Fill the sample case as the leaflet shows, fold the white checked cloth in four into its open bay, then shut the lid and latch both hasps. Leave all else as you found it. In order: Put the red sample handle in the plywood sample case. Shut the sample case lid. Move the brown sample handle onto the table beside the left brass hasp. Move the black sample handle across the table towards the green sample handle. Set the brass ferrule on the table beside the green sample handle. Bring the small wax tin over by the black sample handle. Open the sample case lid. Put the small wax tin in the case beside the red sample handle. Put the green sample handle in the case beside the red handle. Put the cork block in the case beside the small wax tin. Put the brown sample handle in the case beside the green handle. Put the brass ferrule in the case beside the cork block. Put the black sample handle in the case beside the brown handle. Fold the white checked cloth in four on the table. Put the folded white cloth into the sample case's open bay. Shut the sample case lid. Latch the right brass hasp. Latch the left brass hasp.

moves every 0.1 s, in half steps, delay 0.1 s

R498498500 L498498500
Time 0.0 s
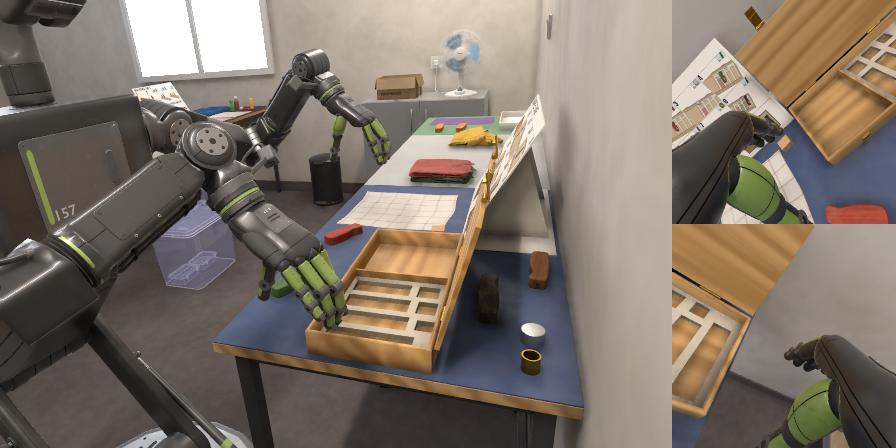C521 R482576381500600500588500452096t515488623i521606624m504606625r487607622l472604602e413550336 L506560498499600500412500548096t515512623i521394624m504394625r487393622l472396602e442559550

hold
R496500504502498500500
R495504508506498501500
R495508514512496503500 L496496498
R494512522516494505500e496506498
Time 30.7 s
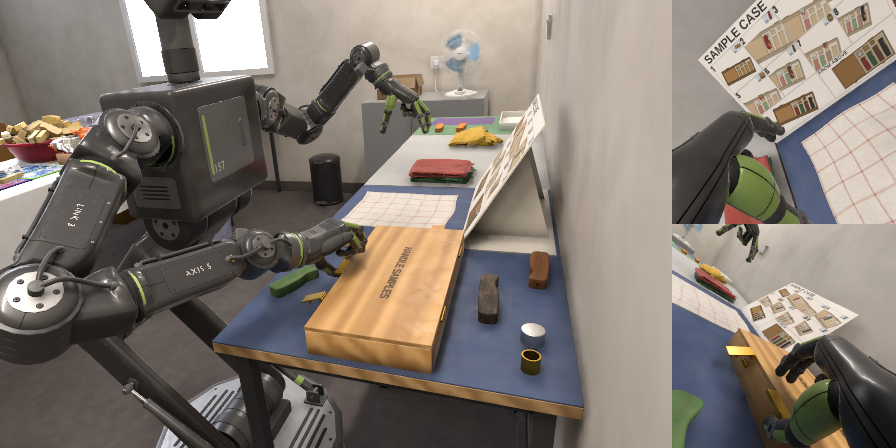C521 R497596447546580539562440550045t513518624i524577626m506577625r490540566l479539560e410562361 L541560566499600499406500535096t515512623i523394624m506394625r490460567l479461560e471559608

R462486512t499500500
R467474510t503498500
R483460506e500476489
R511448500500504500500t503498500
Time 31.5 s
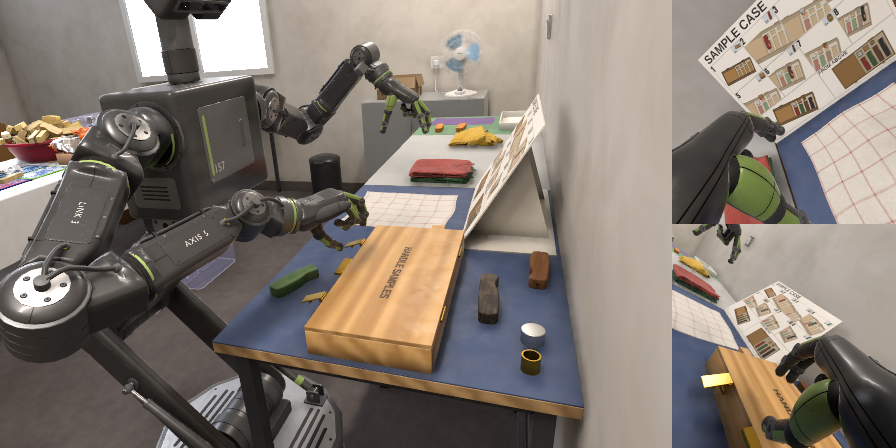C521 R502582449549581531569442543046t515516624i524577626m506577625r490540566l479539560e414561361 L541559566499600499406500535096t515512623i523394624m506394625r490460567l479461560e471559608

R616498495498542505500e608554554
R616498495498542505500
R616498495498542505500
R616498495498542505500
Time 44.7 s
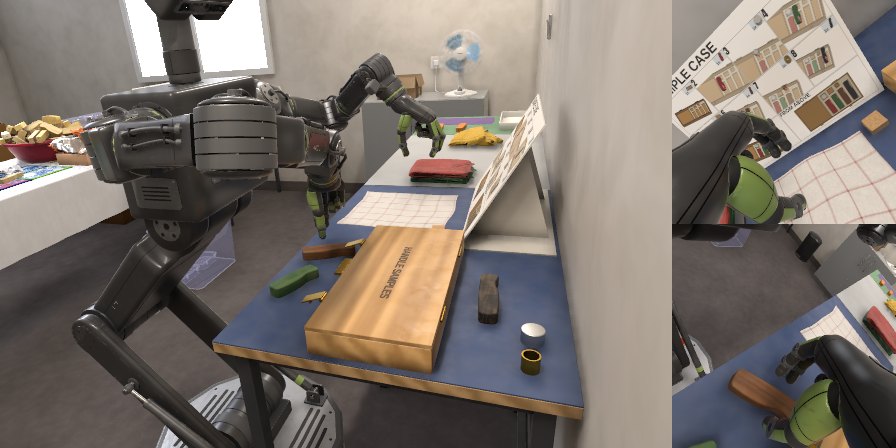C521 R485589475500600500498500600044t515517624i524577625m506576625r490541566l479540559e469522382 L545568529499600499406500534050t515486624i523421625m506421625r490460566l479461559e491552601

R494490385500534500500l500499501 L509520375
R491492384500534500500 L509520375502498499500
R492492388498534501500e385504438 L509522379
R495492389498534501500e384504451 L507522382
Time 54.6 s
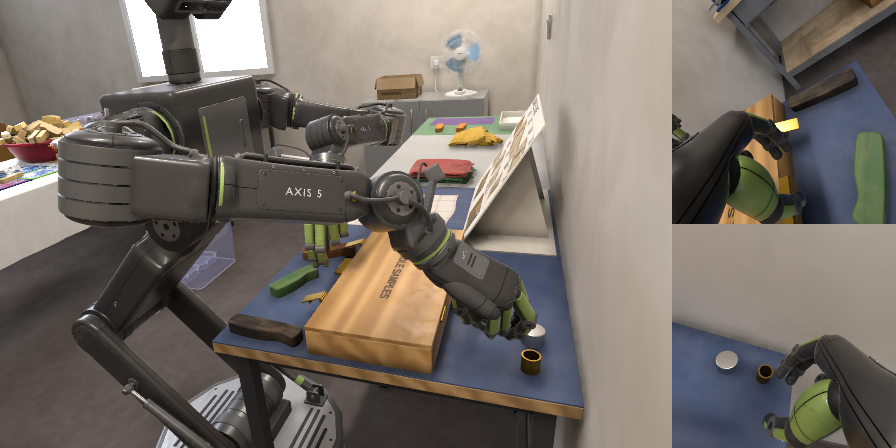C521 R545589379517595526583501445040t515519624i524574625m506574625r490540566l479539560e444525363 L487588445500600500510500599044t515483625i524424626m507423625r490460565l478461558e525549535

R520514503501514497500 L578492595500480500500e484480623
L578492595502480499500
L578490595502480499500
L578492595500480500500
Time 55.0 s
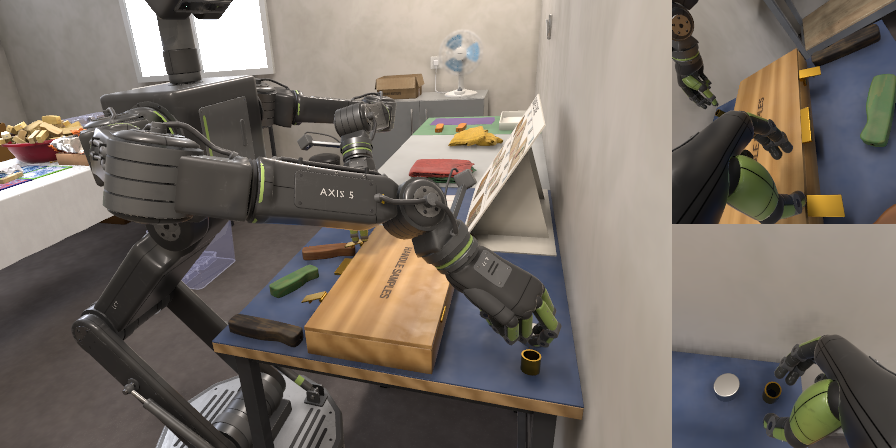C521 R552592380522594526576500435040t515519624i524574625m506574625r490540566l479539560e450526366 L504587465500600500495500600044t515483624i524424626m507423625r490460566l479461559e522545562

L580492594500480500500
L580492594502480499500
L577492593502480499500
L574492590500480500500
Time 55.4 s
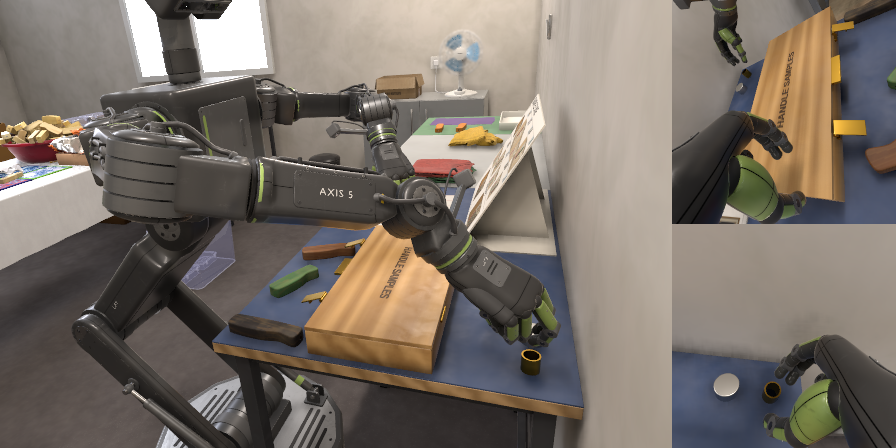C521 R552592380522594526576500435040t515519624i524574625m506574625r490540566l479539560e450526366 L521585485500600500480500598044t515483624i524424626m507423625r490460566l479461559e511542584

L565494578500482500500
L552494564500486500500
L528494536
L509496512
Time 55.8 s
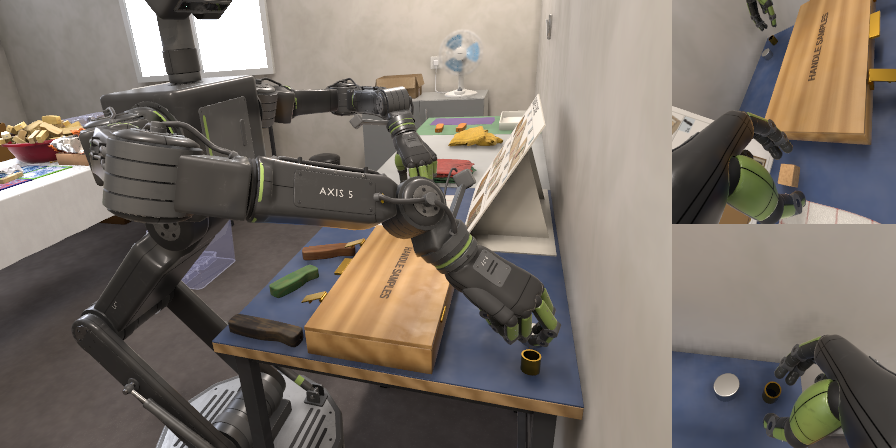C521 R552592380522594526576500435040t515519624i524574625m506574625r490540566l479539560e450526366 L536584502500600499468501595044t515483624i524424626m507423625r490460566l479461559e502539595

hold
L497498499502498499500
hold
L498498501500500500500
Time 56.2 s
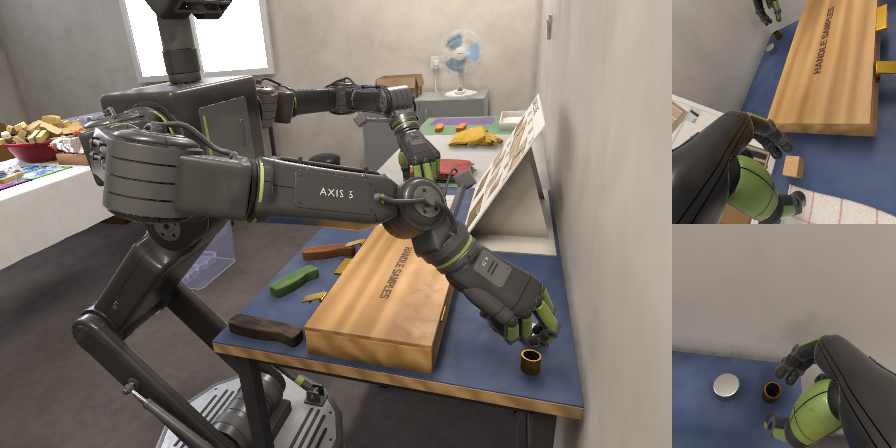C521 R552592380522594526576500435040t515519624i524574625m506574625r490540566l479539560e450526366 L537584503500600500466500594044t515483624i524424626m506423625r490460566l479461559e501539596

hold
hold
hold
L497498499
R506502498
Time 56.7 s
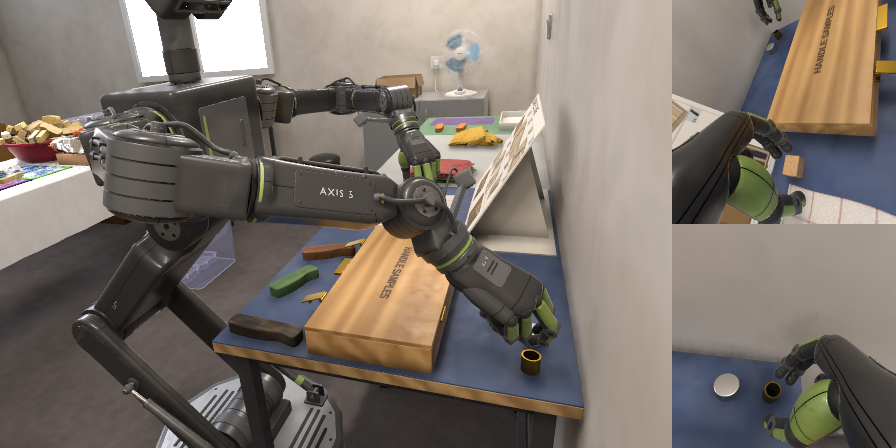C521 R552592380522594526576500435040t515519624i524574625m506574625r490540566l479539560e450526366 L537584503500600500466500594044t515483624i524424626m506423625r490460566l479461559e501539596

R517512494
R523524494
R519534495
R509536497
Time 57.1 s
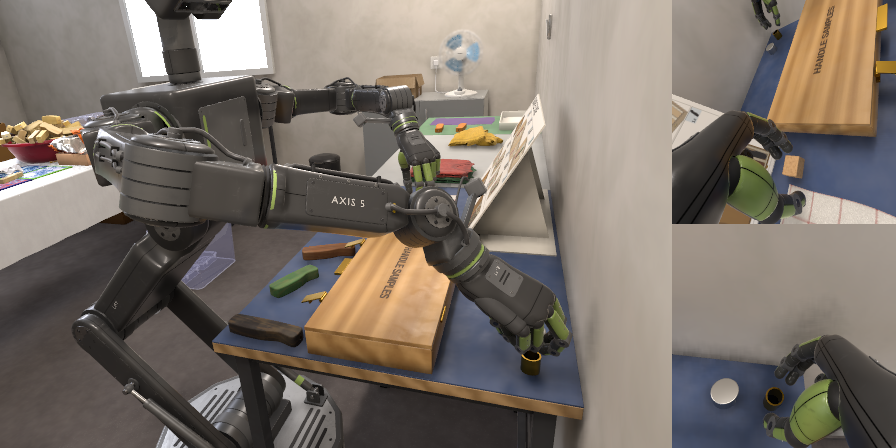C521 R556596379522594526576500435040t515519624i524574625m506574625r490540566l479539560e453528368 L537584503500600500466500594044t515483624i524424626m506423625r490460566l479461559e501539595

R502536499
R499526498
hold
R498500501
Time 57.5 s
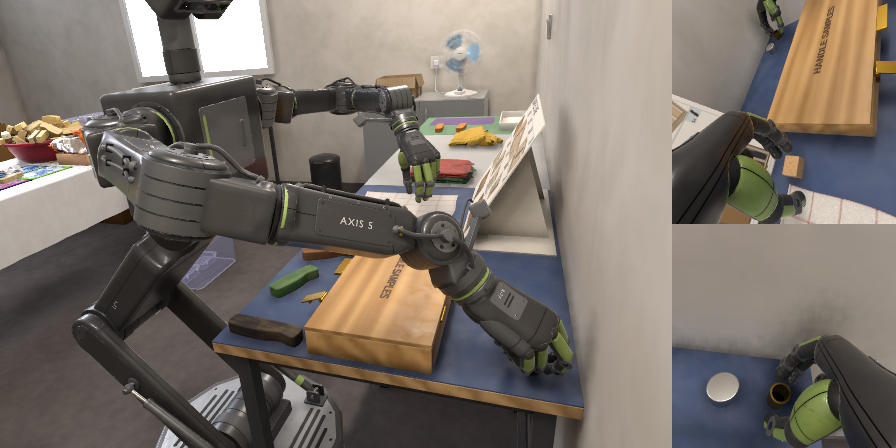C521 R557603378522594526576500435040t515519624i524574625m506574625r490540566l479539560e455533369 L537584503500600500466500594044t515483624i524424626m506423625r490460566l479461559e501539595

hold
Rt500512500i500488500m500489500
Rm500488500
Rt500511500i500489500m500488500
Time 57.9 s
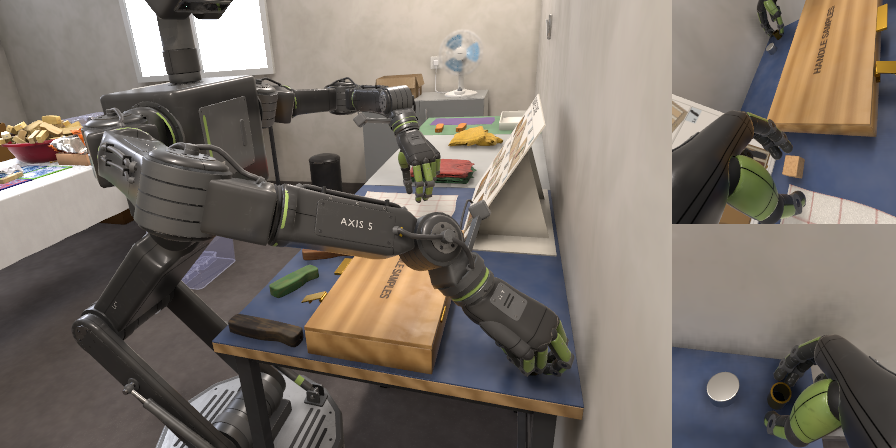C521 R557603378522594526576500435029t515525624i524568626m506569625r490540566l479539560e455533369 L537584503500600500466500594044t515483624i524424626m506423625r490460566l479461559e501539595

Rt500503500m500495500
Rt500505499i499497499m500498499
Rt502518494i498492497m499493496r500500497l500500498
Rt503529489i497487495m499488494l501500497
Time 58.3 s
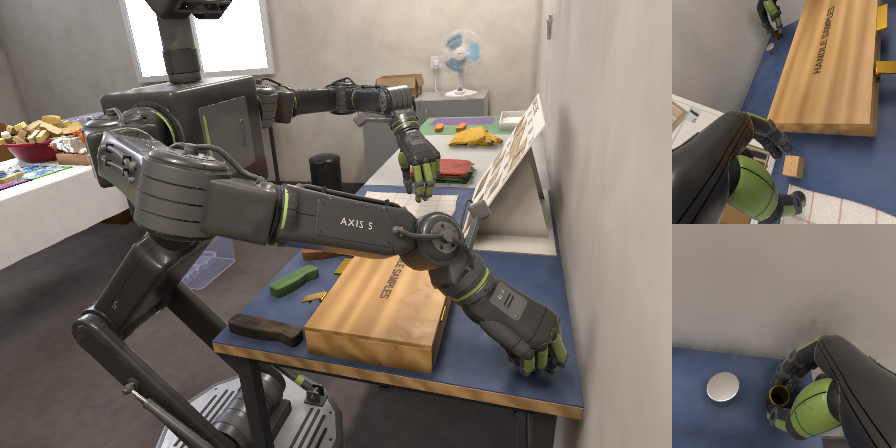C521 R557603378522594526576500435019t515529625i524562626m506563626r490540566l479539560e455533369 L537584503500600500466500594044t515483624i524424626m506423625r490460566l479461559e501539595

Rt503525491m499489495r500500497
Ri498486495m500488495r500500497l501501497
hold
Rt502523492r500500497l500500498
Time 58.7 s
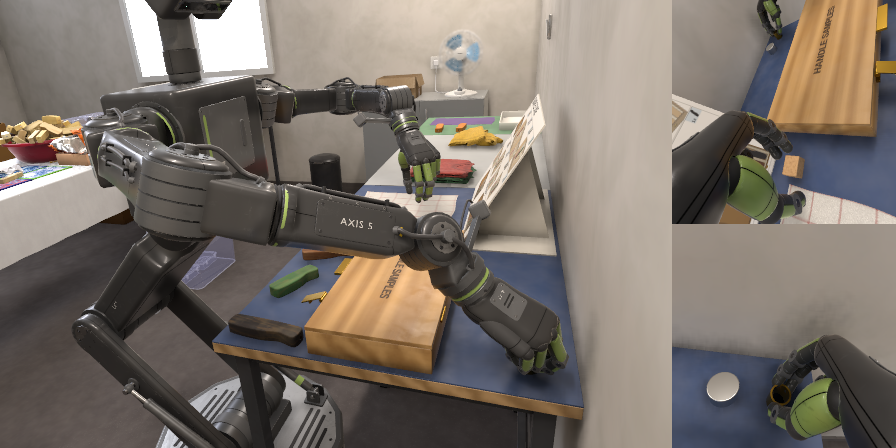C521 R557603378522594526576500435016t515531624i523562625m506563625r490540562l479540556e455533369 L537584503500600500466500594044t515483624i524424626m506423625r490460566l479461559e501539595

R498484501t502522492i498488496m500489496r500501497l500500498
R498462501t502521492m500490496l500500498e497478497
R489438504499494498500t502520493i498489496r500501497l500501498e486466490
R475420514500486500500t502519493l500501498e468456482
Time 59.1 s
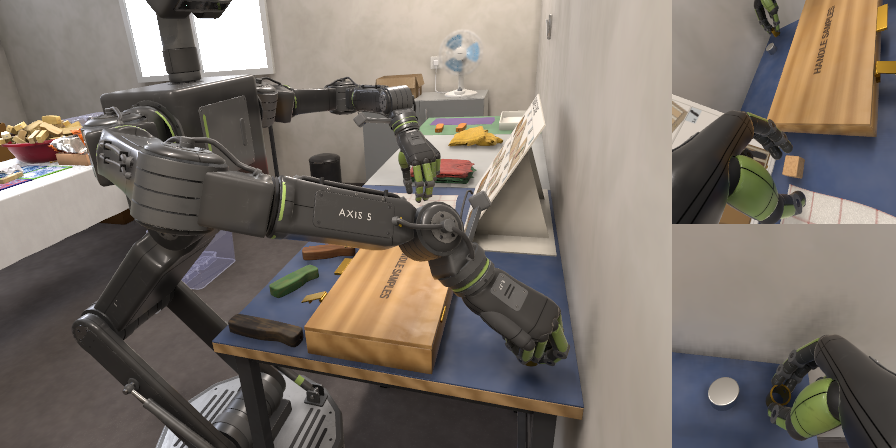C521 R556598378522594526577500436016t515531624i524562625m506563625r490541559l479540553e455531369 L537584503500600500466500594044t515483624i524424626m506423625r490460566l479461559e501538595

R449430530500472500500t502518494i498490497m499491496r500501498
R424458548500454500500l500501499
R406488556500442500500t502519494r500501499l500501499
R403496560502440499500
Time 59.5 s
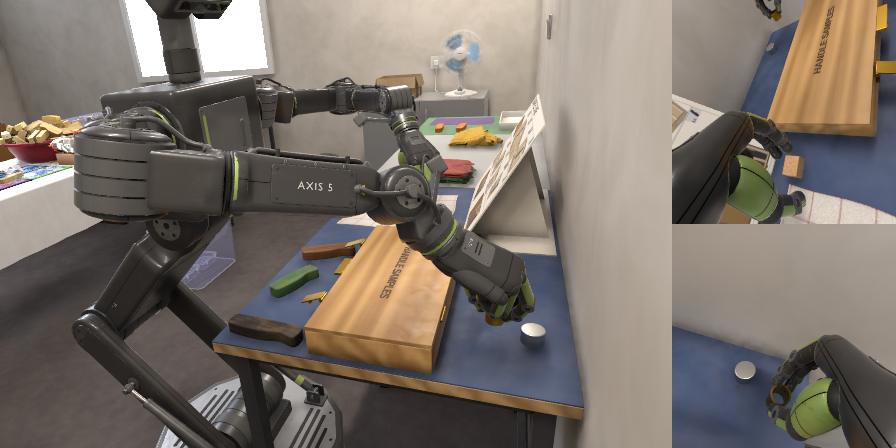C521 R544587386515594530590499457017t515531624i524562625m506563625r490542556l478541551e444524363 L537584503500600500466500594044t515483624i524424626m506423625r490460566l479461559e501539595

R402498562503440501500e436508477
R402500564501438502500e447506483
R403498566500438500500
R403498566500438500500
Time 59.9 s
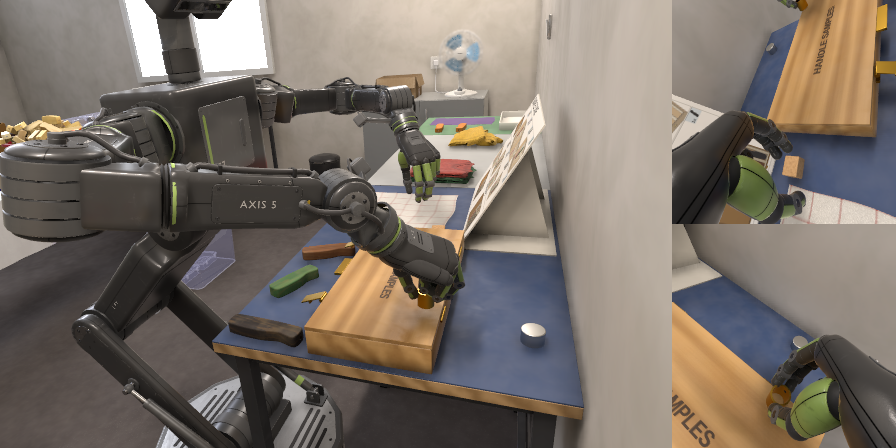C521 R523586400500594533600500501017t515531624i523562625m505563625r490542556l478542551e430526358 L537584503500600500466500594044t515483624i524424626m506423625r490460566l479461559e501539595

R402500564500438500500
R402500564503440501500
R403500566503440501500
R403498566501438502500e487504499 Le500502500
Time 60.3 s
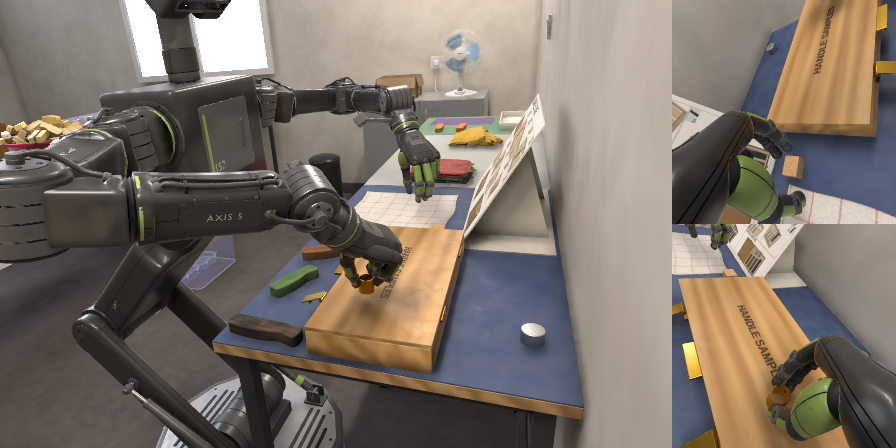C521 R502586413486594530590499543017t515531624i523562625m505563625r490542556l478542551e421529356 L537584503500600500466500594044t515483624i524424626m506423625r490460566l479461559e501538595

R402500564501440502500e494500500
R406500563501442502500e500502500 Le502492499
R418510556501450502500e509506501
R437524543501460502500
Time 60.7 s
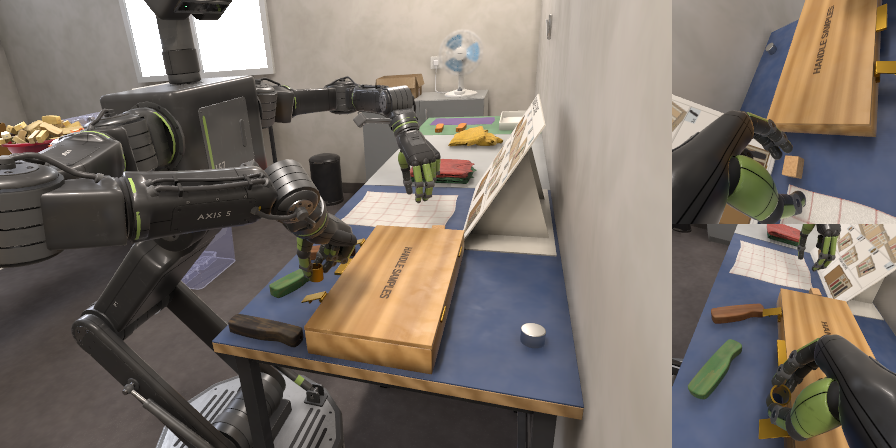C521 R482587426474594521564500577017t515531624i523562625m505563625r490542556l478542551e419530355 L537584503500600500466500594044t515483624i524424626m506423625r490460566l479461559e502538595

R458540526501474502500
R479552512500488500500
R493554505
R499552503
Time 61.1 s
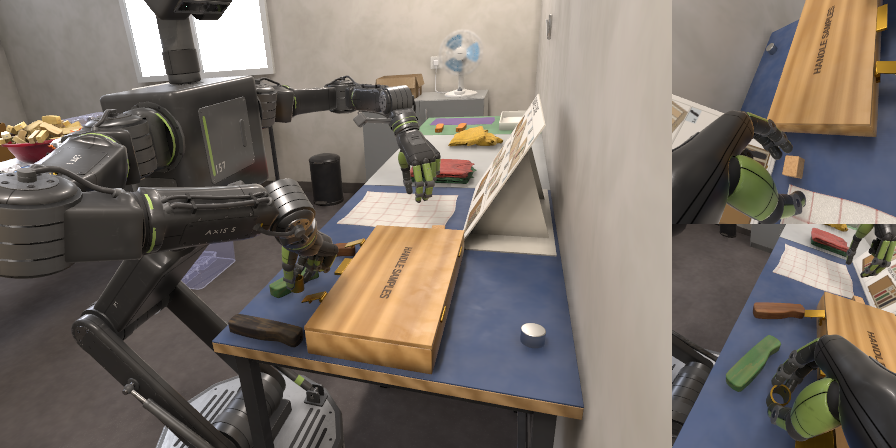C521 R474596431471594517551500586017t515531624i523562625m505563625r490542556l478542551e421533356 L537584503500600500466500594044t515483624i524424626m506423625r490460566l479461559e502538595

R498538501
hold
hold
R498498501
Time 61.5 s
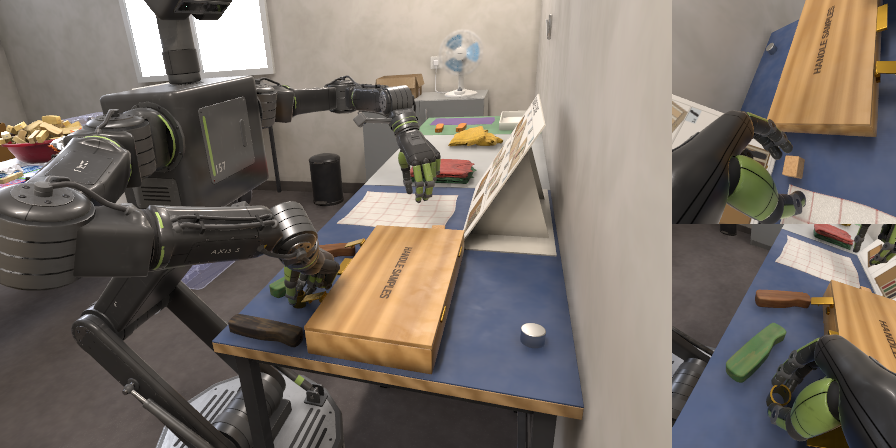C521 R474603431471594517551500586017t515531624i523562625m505563625r490542556l478542551e423536356 L537584503500600500466500594044t515483624i524424626m506423625r490460566l479461559e502538595

hold
Rt501510497i499494498m500495498
Rt500501500i500499500m500499500
Rt500498500i500502500m500502500
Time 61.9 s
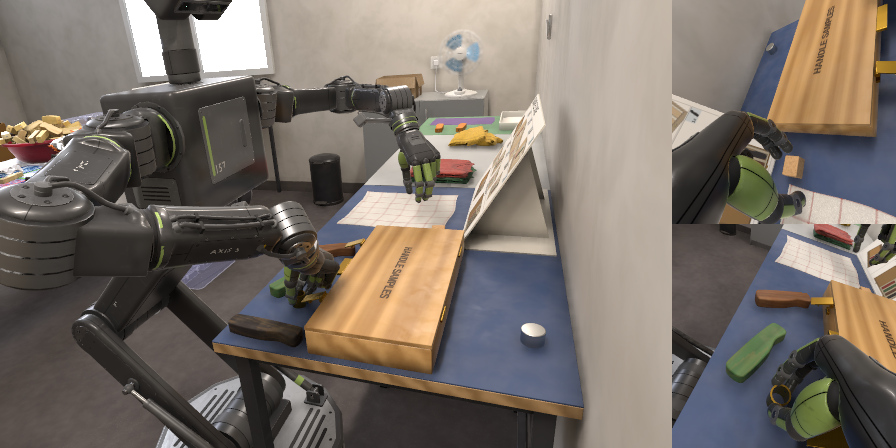C521 R474603431471594517551500586017t514530624i523562625m505563625r490542556l478542551e423536356 L537584503500600500466500594044t515483624i524424626m506423625r490460566l479461559e502538595

Rt500496500i500505500m500504500
Rt500494500i500508500m500507500r500499502l500499501
Rt501495500i500507500m500506500r500497503l501497503
Rt501497500i500504500m501503500r500498506l500499504
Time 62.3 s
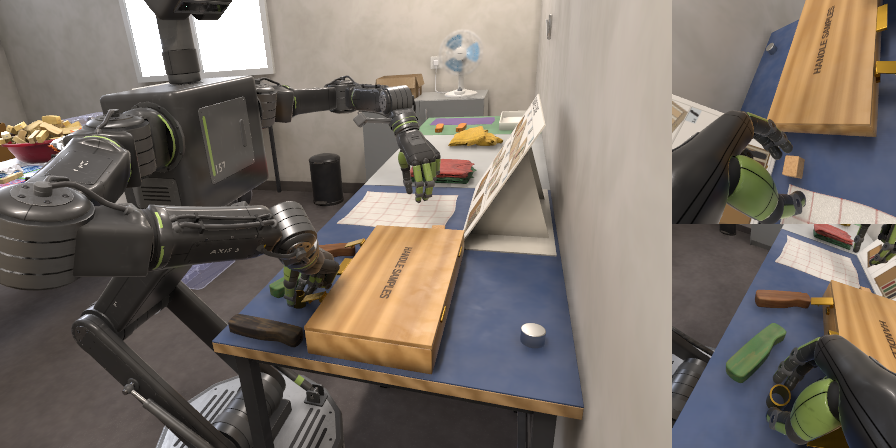C521 R474603431471594517551500586029t514525624i524568626m505568625r490542557l478541551e423536356 L537584503500600500466500594044t515483624i524424626m506423625r490460566l479461559e502538595

Ri500501500l501499503
R498486501r500500503l500501504
R498466501r500500502l501499504
R509444495499500498500t500492500i500508500m500509500r500500502l500499504
